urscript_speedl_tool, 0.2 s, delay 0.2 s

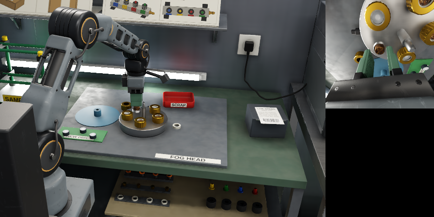R -76 613 1224, 1 100 0, 0 0 -100, 30. Base. Camera 698, 1 47 88, 100 -3 0

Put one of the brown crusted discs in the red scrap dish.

speedl(in_tool([0.000, 0.000, 0.040, 0.00, 0.00, 0.00]), a=5)
rq_move(175)
set_base([0.000, 0.000, 0.00])
